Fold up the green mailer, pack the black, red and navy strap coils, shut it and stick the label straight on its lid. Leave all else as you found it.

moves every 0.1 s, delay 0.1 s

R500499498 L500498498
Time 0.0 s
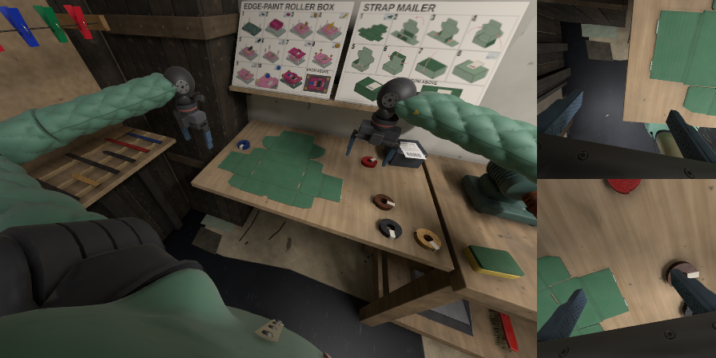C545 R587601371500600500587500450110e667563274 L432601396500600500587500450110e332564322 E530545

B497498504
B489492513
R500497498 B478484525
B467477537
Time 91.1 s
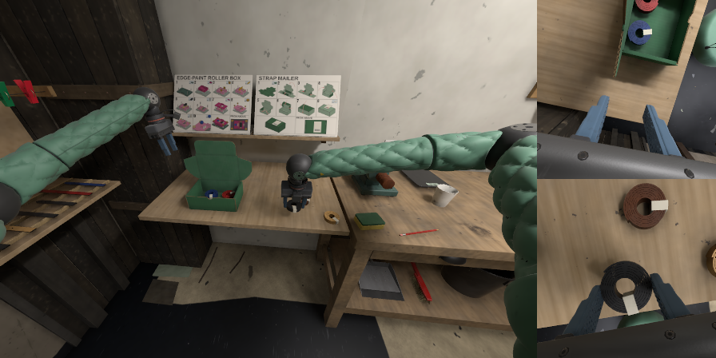C532 R525622391502597525600500493061e644539339 L394580432517599499491500400045e348561315 E492531

R447483508501501501500e449493531
R446483509e447494529 L501497498
R446483510e445495527
R447484510
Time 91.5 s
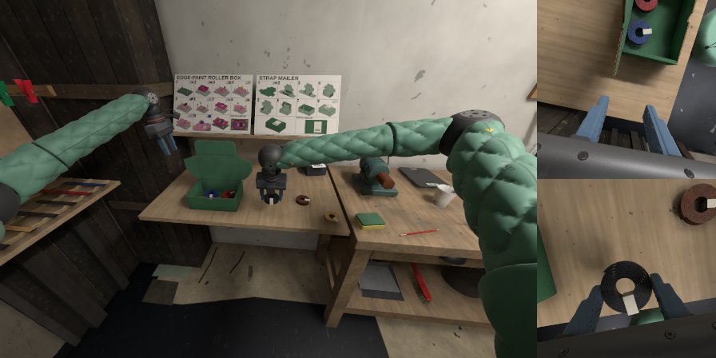C532 R502615395502597526600500492061e624534351 L394580431517599499491500400045e348561315 E492531

R446484510
R446485510
R447486511
R448490514501500500500e444500515
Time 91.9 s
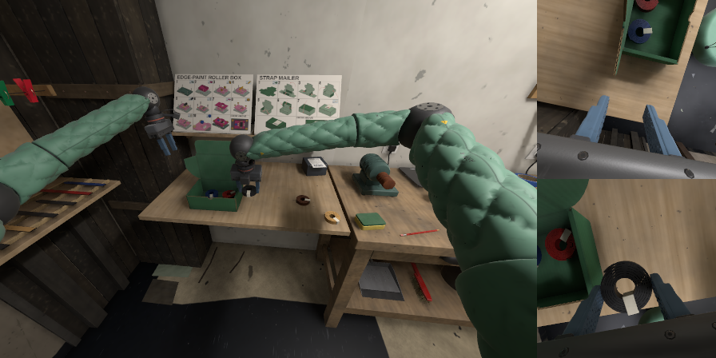C532 R478609400502597525600500492061e602532360 L394580431517598499491500400045e348561315 E492531

R450494518
R449497521
R451501522
R454504520
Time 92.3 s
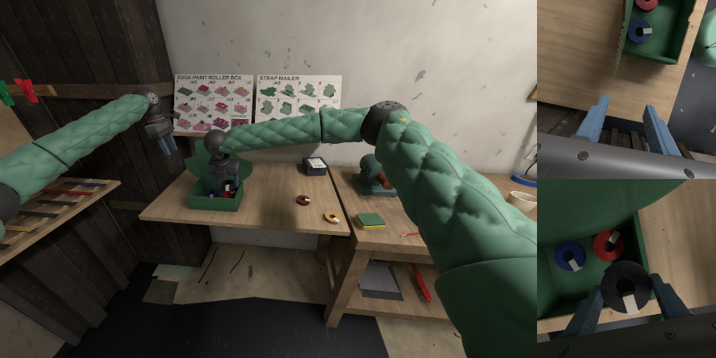C532 R453608409502597526600500492061e574532366 L394580431517599499491500400045e348561315 E492531

R460508516500501501500
R474520507
R489533499501500500500
R499543493
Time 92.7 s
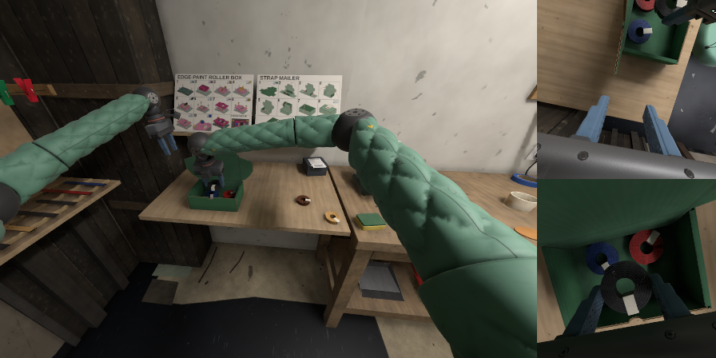C532 R441615413502597525600500491061e562536367 L395581431517598499491500400045e349561315 E492531

R501542492e490526503
R501536496
R501525502500500500510
R501514502
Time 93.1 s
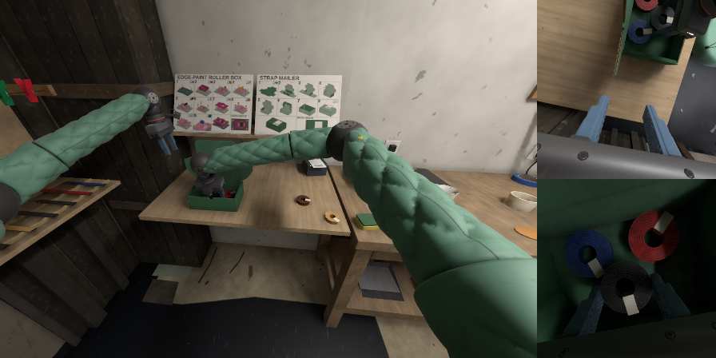C532 R441631412503597526600500491061e559544368 L395580431517599499491500400045e349561315 E492531

R501504501
hold
R502498499
hold
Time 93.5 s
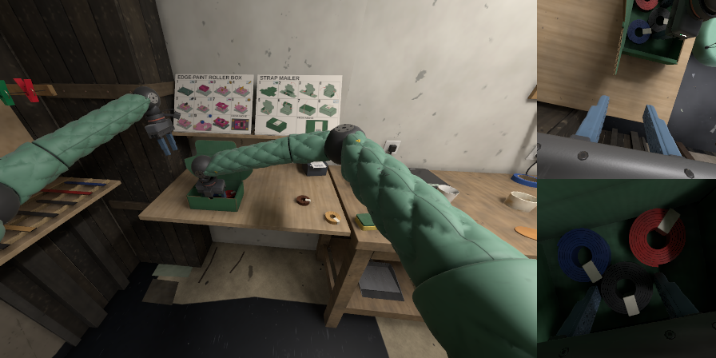C532 R441634412503597526600500491071e559547368 L395580431517599499491500400045e349561315 E492531

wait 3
L502498499
R502498499 L503498499
hold
hold
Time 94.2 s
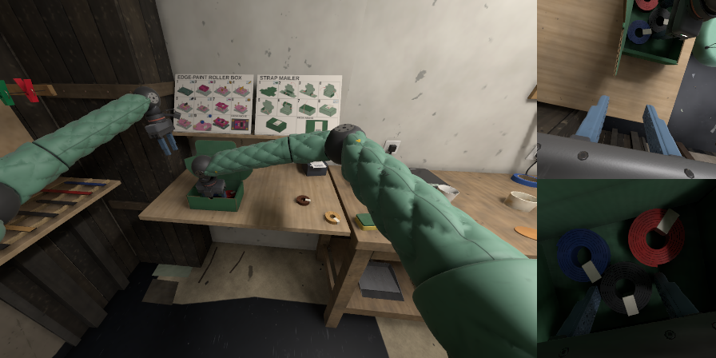C532 R441634412503597526600500491071e559547368 L395580431517598499491500400045e349561315 E492531

L502498499
hold
R501495498 L503497499
R501477493 L509494503
R501456488 L515490507
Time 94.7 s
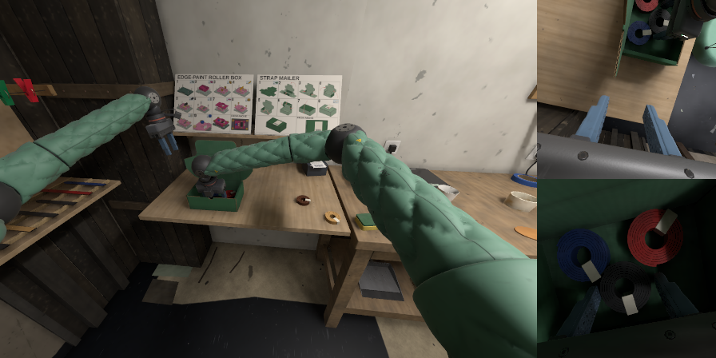C532 R441631411503597526600500491071e560545368 L396580432517598499491500400045e350560316 E492531

R501447486500501501500 L519488508
R503448486499502501497 L519489508
R511456489497507503500 L515496507
R519463492496512505500 L511504505
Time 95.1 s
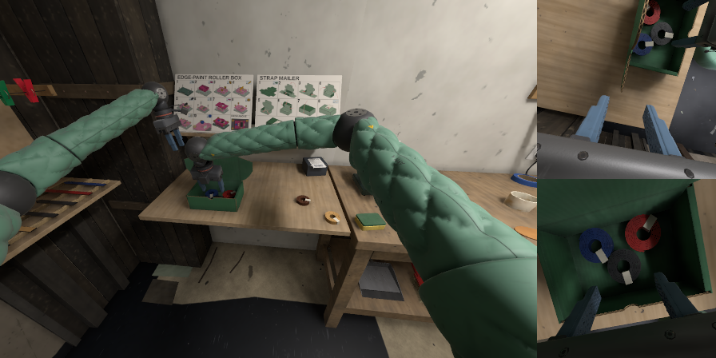C532 R442612407502597525599501489070e562536367 L402576435517599499491500400045e354559320 E492531

R524471494495515506500 L506513502
R525470495494517507497e523497498 L503517500
R525471495494517507500e524496497 L501511499
R526470494494517507500
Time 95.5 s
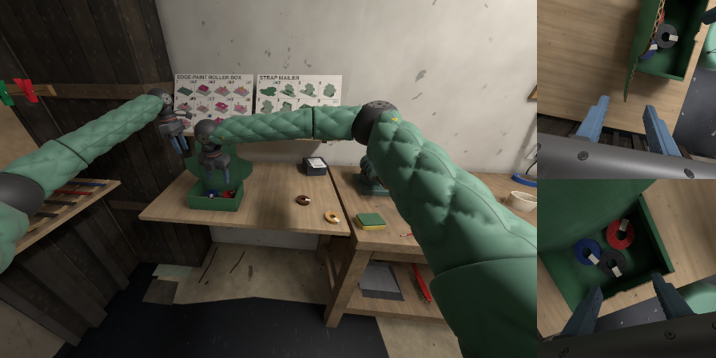C532 R451599404498598518594508466065e574531365 L404582436517599499491500400045e355561321 E492531

R526470494494517506500
R527470494494517506496
R525471495494517507500
R525472495494517507500
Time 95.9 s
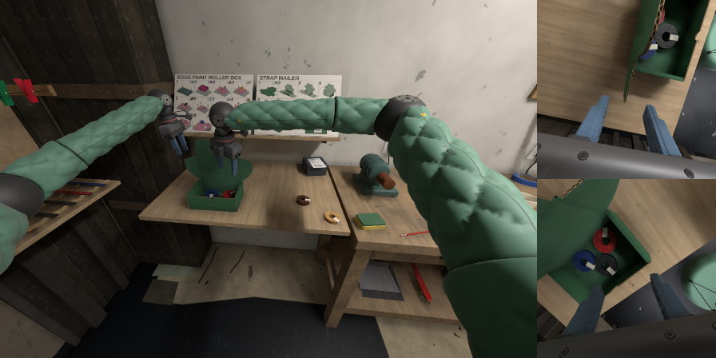C532 R462587402492599511581513443061e587528363 L404582437517599499491500400045e355562321 E492531

R524473497494516507500
R525475499494516507495
R524483507495517506500
R523492516495517506500e515508497
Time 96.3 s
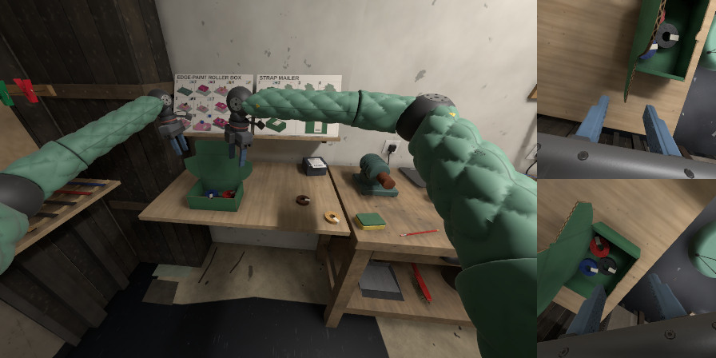C532 R472577402483598505563515424056e600527359 L404583437517599499491500400045e355562321 E492531

R522500524494517507500e512512499
R522503529494517507496
R521505531494517507500
R522505530495516507500
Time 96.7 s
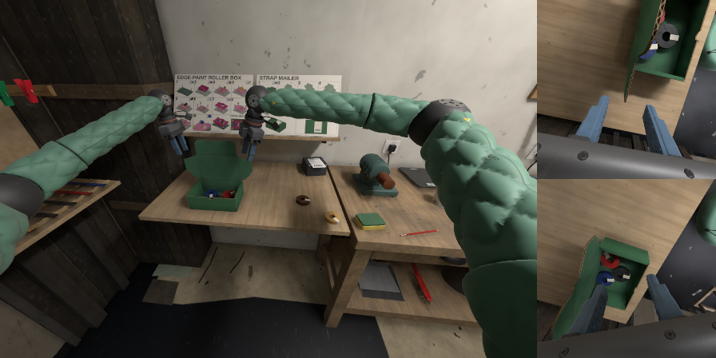C532 R480577413475597502540513409052e608529357 L404583437517598499491500400045e355562321 E492531

R521505528495516507500
R519506527495517506496
R512512522495517506500
R504518517495517507500
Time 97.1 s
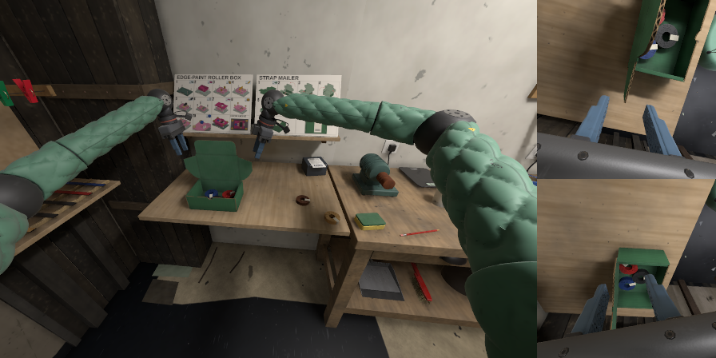C532 R488580425466594502516507402048e613535356 L404583436517599499491500400045e354562321 E492531

R495524509495517507500
R490527503495516506500e493520506
R492517500497509504500e492512505
R497505499499503502497
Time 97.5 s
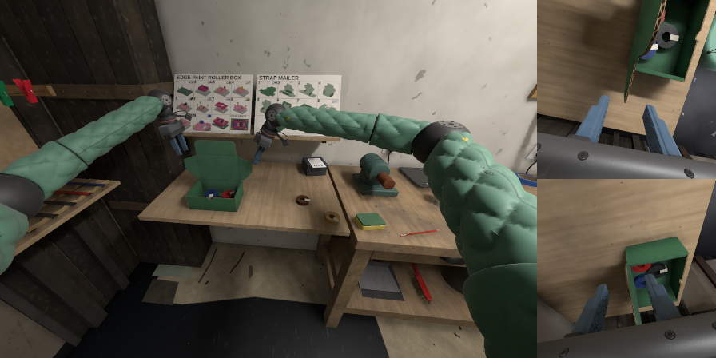C532 R486591429458591503492500400048e615542356 L404583436517599499491500400045e354562320 E492531

R500498498500501500497
R501498498501500500497
hold
hold
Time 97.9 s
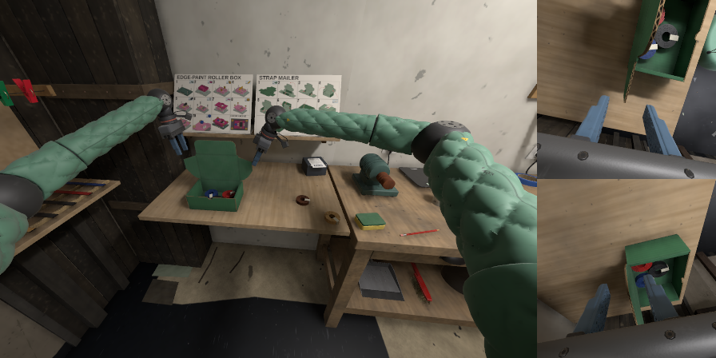C532 R486592429458591504491500400045e615542356 L404582436517599499491500400045e354562321 E492531

hold
hold
R495509500 L503510498
R490520500 L505522499e507511505
R487527501 L506530500e508512507
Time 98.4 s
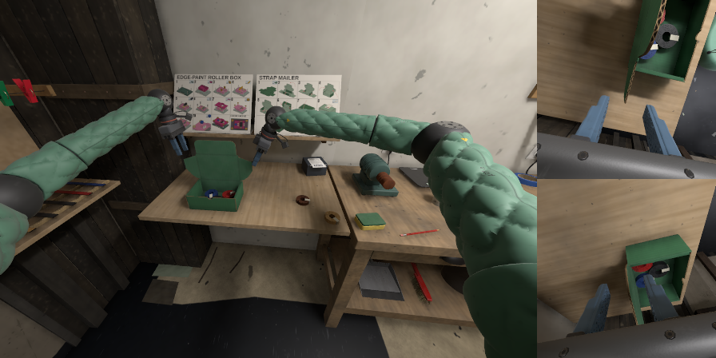C532 R485593430458590504491500400045e614543357 L404584436517599499491500400045e354562321 E492531

R489524501 L505526500e508513506
R493514500 L504514499
R498503498500500500500 L502504498
hold
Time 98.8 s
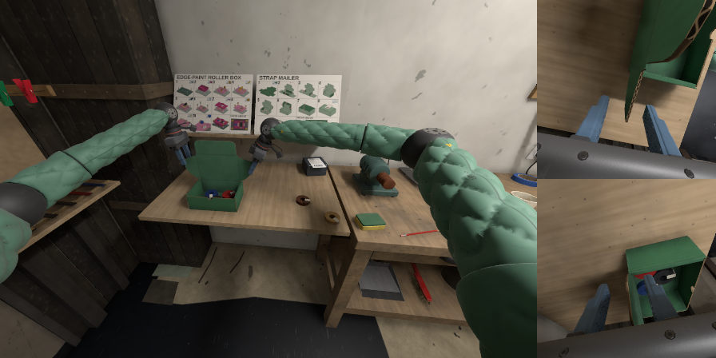C532 R480604430458591504491500400045e611547359 L406596437517599498491500400045e354567320 E492531

R502498498500500500495 L502497498500500500495
hold
R501499500
R501499500500500500495 L501499499500500500495
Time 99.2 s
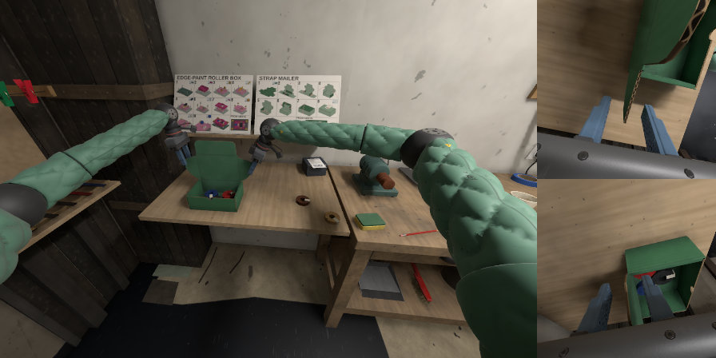C532 R480603430458591504491500400040e610547359 L406595437517598499491500400040e354567320 E492531

R501498499
R501498498500500500495 L500497498500500500495
hold
R501498499500500500495 L501498499500500500495
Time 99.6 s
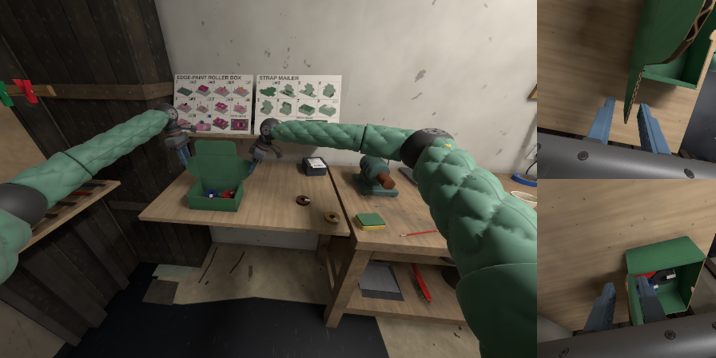C532 R480603430458591504491500400030e611547359 L406595436517598498491500400030e354567320 E492531

hold
R501499499500500500495 L501499499500500500495
L501498499
R501498499500500500495 L501498499500500500495
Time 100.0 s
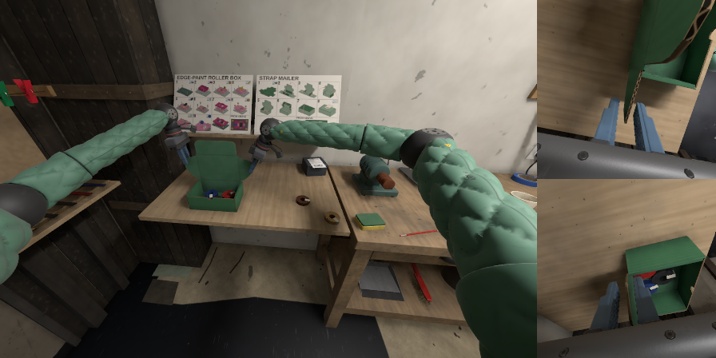C532 R480603430458591503491500400020e610547359 L406596437517598498491500400020e354567320 E492531

hold
R501498499501500500495 L501498499500500500495
hold
R501499499500500500497 L501498499501500500497
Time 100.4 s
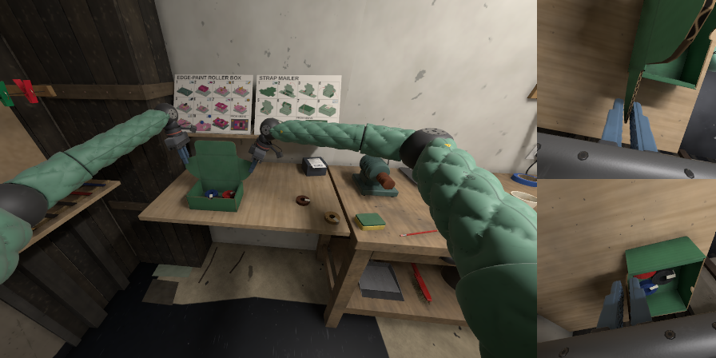C532 R480603430458591504491500400010e611547359 L406595437518598498491500400010e354567320 E492531

hold
R500498499500500500497 L501498498500500500497
hold
hold
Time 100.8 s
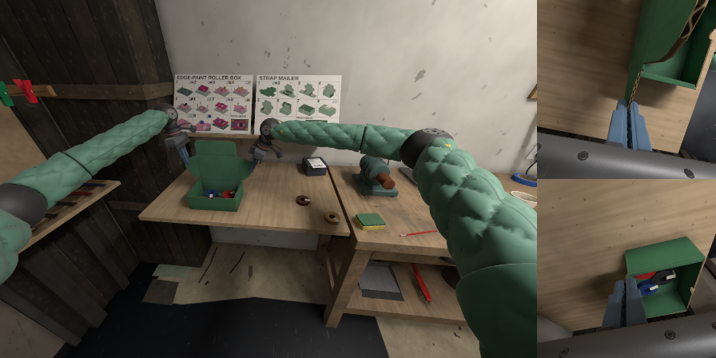C532 R480603430458591504491500400002e610547359 L406595437518598499491500400002e354567320 E492531

R501498498500502500500 L501498498500499500500
R500498494501508501500 L501498495501493500500
R499498490502515500505 L501498491502485500505
R498498489503518500500 L501498488502482500500
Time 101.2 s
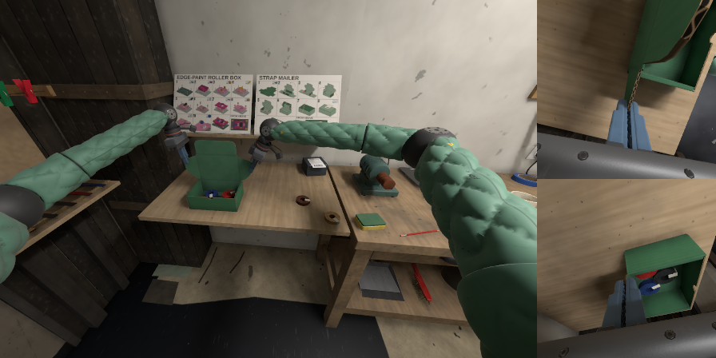C532 R480603428459591510480501402002e612545358 L406595435518598502502501400002e351568317 E492531

R497499489503519501500 L501499488502481500500
R497499490502519501500 L503500489502481499500
R497499490502519501500 L503500490502481499500
R496500490503519501500 L504499490502481499500e496504496
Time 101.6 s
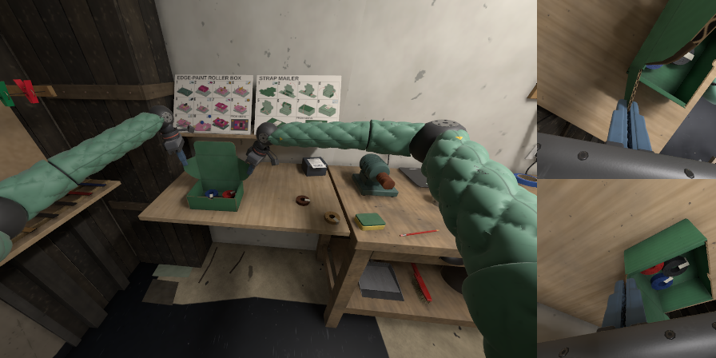C532 R479604425462590522456504410002e614541357 L406596431517598509526504404002e347570313 E492531

R495499490503519501500e488491503 L505499490502481499500e496503495
R494499491502519501500 L505499490502481499500
R494499491502519501500 L505500490502481499500
R494500492502518501500 L506500491501481499500
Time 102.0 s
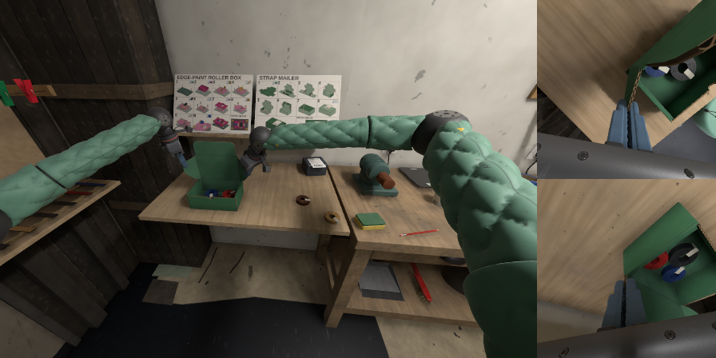C532 R477604421469588535433506426002e612536357 L407595427515597517552507415002e342571309 E492531

R494500493501518501500 L507500492500481498500
R494499494500519502500 L508499493500482498500
R493499494500519502500 L508499493500482499500
R492499495500519502500e475498508 L508499494500481499500
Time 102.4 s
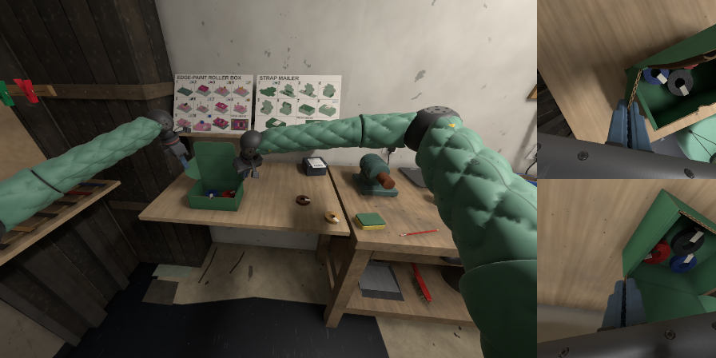C532 R474604419478587544415505448002e607533359 L410596425512597522574506433002e341573306 E492531

R492499495500519501500 L508499494500482498500
R492498496500519501500 L509499494500481498500
R492499497500518502500 L509498495500482498500e507501508
R492499498500519502500 L510498496499481498500
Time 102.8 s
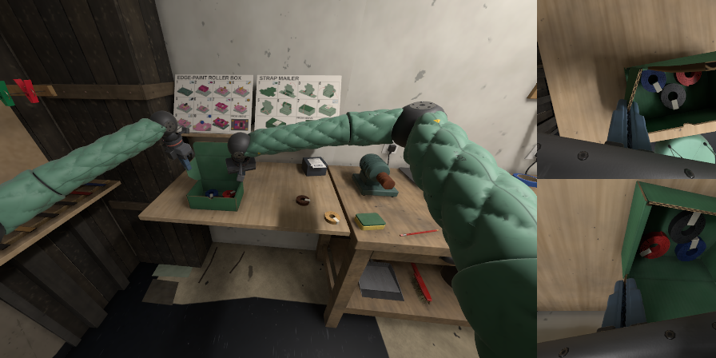C532 R470604417489587549404503473002e599531361 L413596423508597525590503457002e341574306 E492531

R492498498500519502500 L510498497500482498500
R492498498500519501500 L510498497500482498500
R491498498500518501500e470503507 L510498497500482498500
R491498500500518502500e471503506 L510498498500482498500
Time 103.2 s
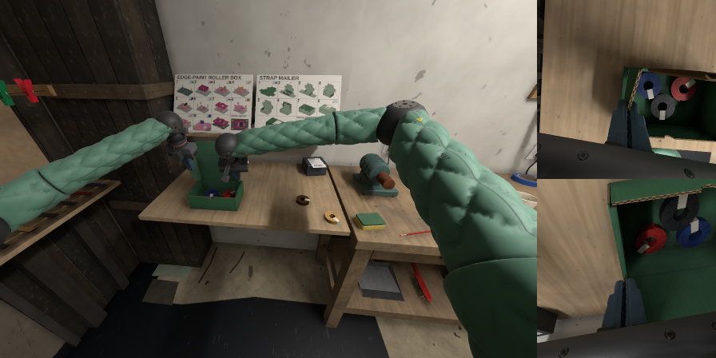C532 R467604417501587550400501501002e589531363 L416596422504597525599501483002e342573308 E492531

R492499499502517502500 L509499497501483498500
R495503496508511501500 L506503493508489498500
R498507493515504499500 L502507489515496498500
R500509491518500498500 L500509486518500498500
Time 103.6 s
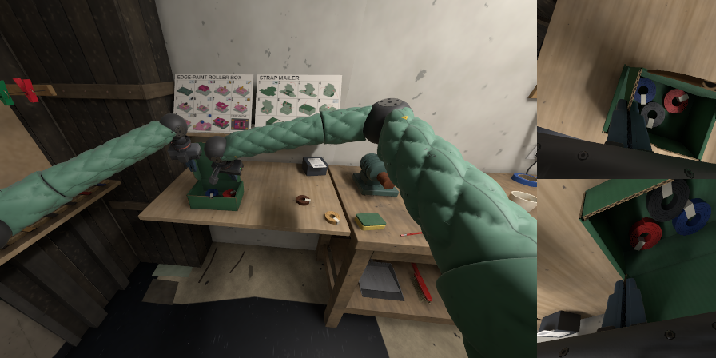C532 R464605416510582556402497521002e580530364 L419597420501594534600498503002e342575307 E492531

R500509492518500498500 L500511486518501498500e481516473
R501510493518499498500 L500512488518501499500
R502511495518498497500e482505503 L500513490518502499500
R503510496517497496500e482504503 L500513492517503500500
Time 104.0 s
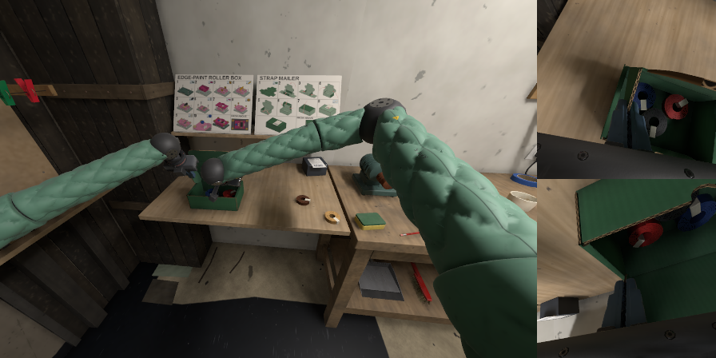C531 R464610414511564576402495519002e577530366 L418602415503582557600496501002e333580295 E492531

R503508496515496496500e485506503 L498511492515504501500
R504505496509494495500e492503501 L497507494510507503500
R506502497504493494500 L497503497505508505500
R505500499501495496500 L499500499501506504500
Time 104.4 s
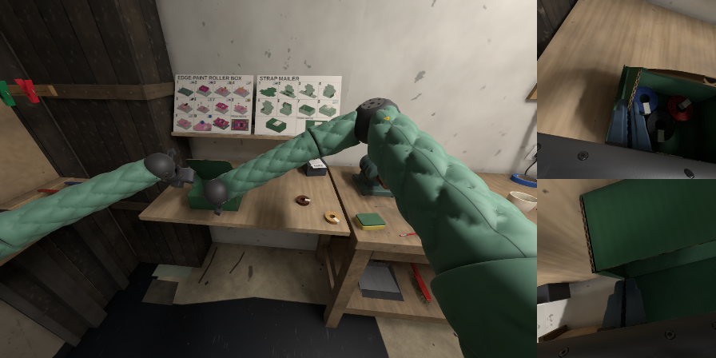C531 R465614413508549587400500509002e574528366 L417606413506569572600500491002e327586284 E492531

hold
hold
L501499499500500500500
hold
L501499499500500500516
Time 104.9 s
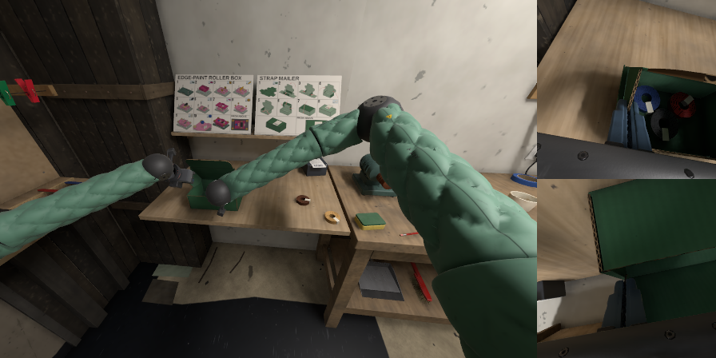C531 R466614413507549587400500508002e574528365 L416606413507569572599501490002e326585284 E492531

hold
hold
hold
L500496497
L497485486499502501500
